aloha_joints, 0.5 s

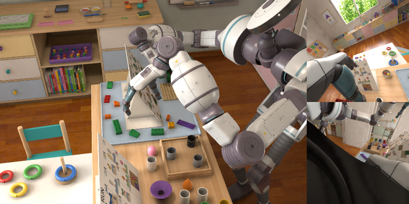R joints 5 58 41 114 -67 112 131, 347 -511 123, -39 11 -91, 25 97 1, 13, tips 22 35 153, 24 81 154, 9 56 78. L joints 113 16 -52 104 48 -115 63, 735 -54 388, 0 0 -100, -100 0 0, 119, tips 22 14 152, 30 -130 154, 6 -130 154. Torso joints 364. Camera 1243 889 1255, -39 -67 -63, -85 52 -2
[1.964, 0.285, -0.910, 1.819, 0.834, -2.009, 1.093, 1.00, 0.022, 0.014, 0.152, 0.030, -0.130, 0.154, 0.006, -0.130, 0.154, 0.084, 1.007, 0.719, 1.989, -1.164, 1.958, 2.295, 0.11, 0.022, 0.035, 0.153, 0.024, 0.081, 0.154, 0.009, 0.056, 0.078, 0.364]

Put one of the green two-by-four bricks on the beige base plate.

[1.962, 0.285, -0.912, 1.818, 0.832, -2.008, 1.093, 1.00, 0.022, 0.014, 0.152, 0.030, -0.130, 0.154, 0.006, -0.130, 0.154, -0.133, 0.944, 0.757, 2.016, -1.244, 1.762, 2.239, 0.00, 0.024, 0.052, 0.149, 0.025, 0.065, 0.150, 0.009, 0.056, 0.078, 0.365]
